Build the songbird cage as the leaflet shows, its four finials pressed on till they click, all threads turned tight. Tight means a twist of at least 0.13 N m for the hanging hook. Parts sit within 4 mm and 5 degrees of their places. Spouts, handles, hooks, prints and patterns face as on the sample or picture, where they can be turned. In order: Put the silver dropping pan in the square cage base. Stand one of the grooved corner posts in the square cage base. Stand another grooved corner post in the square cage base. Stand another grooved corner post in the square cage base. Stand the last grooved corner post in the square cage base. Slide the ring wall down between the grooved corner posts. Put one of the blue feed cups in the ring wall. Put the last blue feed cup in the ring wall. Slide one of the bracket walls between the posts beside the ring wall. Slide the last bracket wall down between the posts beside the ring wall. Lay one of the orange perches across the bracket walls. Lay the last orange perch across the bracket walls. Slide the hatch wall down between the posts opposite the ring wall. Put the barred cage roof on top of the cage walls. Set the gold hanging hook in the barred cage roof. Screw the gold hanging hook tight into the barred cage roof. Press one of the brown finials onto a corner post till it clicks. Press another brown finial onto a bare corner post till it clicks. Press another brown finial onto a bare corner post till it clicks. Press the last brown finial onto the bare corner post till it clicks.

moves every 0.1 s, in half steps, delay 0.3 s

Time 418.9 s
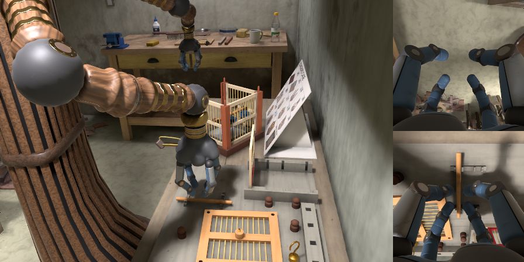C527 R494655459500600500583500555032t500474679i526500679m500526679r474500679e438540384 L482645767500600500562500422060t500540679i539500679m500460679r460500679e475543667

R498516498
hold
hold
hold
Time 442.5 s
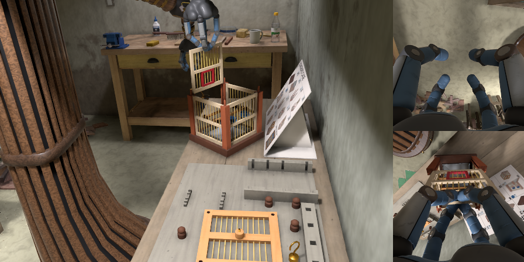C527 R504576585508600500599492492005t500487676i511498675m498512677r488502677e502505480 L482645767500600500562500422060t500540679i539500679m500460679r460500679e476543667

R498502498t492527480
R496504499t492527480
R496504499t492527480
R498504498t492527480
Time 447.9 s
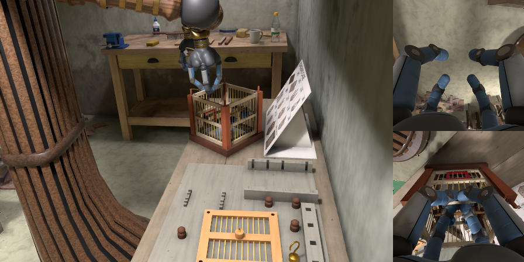C527 R504620585508600500599492492005t500487676i511497675m498512677r488502677e499528482 L482645767500600500562500422060t500540679i539500679m500460679r460500679e476543666

Rt492527480
Rt492527480
Rt492527480
Rt496520486i476513483m507464470r535487471
Rt498506497i493504497m504489494r510496495
Rt500499500i501500500m500501500r499500500
Rt500499500
Rt500499499i502501499m501501499r499499499
Rt500499499i502501500m501501499r499499499
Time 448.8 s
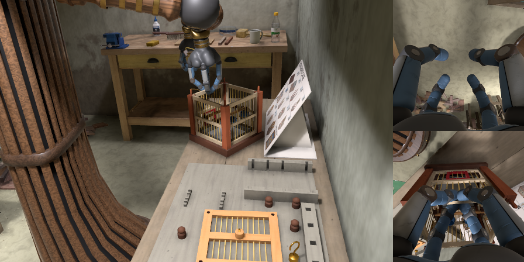C527 R504620585508600500599492492009t500485677i512496676m497514678r486503678e499528482 L482645767500600500562500422060t500540679i539500679m500460679r460500679e476543667

Rt500495500i506502501m501507500r494499500
Rt500492501i510503502m502509500r492498500
Ri510503503m502508501r492497501
Rt500497501i505502502m501504501r496498501
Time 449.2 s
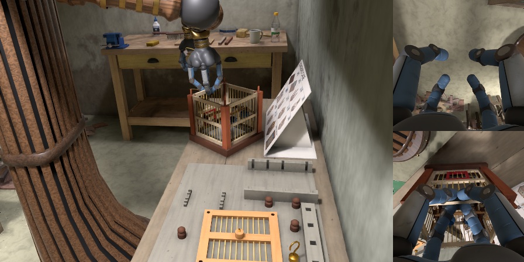C527 R504620585508600500599492492018t500481677i517498676m498519678r482502678e499528482 L482645767500600500562500422060t500540679i539500679m500460679r460500679e476543666

Rt500500501m501501501
Ri500500501
hold
hold
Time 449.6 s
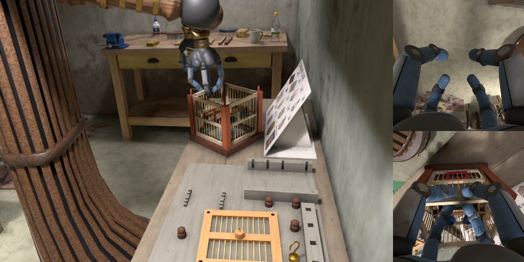C527 R504620585508600500599492492028t500476679i524500678m500524679r476500679e499528482 L482645767500600500562500422060t500540679i539500679m500460679r460500679e476543666

R497494496
R497476496501500504500
R497456496500498508500
R492438491500496510500
R480436481500496510500e507472482
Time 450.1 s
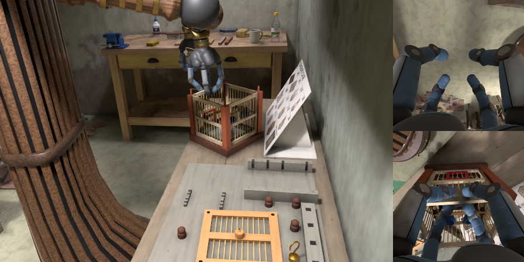C527 R504619585507600500599493492028t500477679i524500679m500524679r476500679e499528482 L482645767500600500562500422060t500540679i539500679m500460679r460500679e476543666

R460458463e504482469
R443484448e500496457
R436498439e497506452
R441504444e496508456
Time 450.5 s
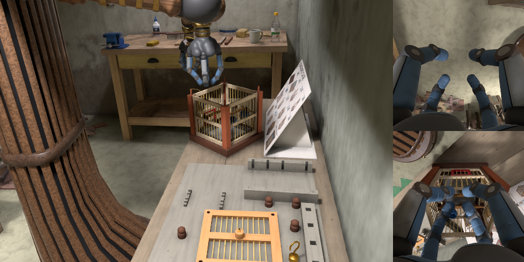C527 R501607582501600500600499494028t500477679i524500679m500524679r476500679e500523477 L482645767500600500562500422060t500540679i539500679m500460679r460500679e476543666

R458520461e495516474
R476532480e495522493
R490536492e494524503
R496530499e497516505
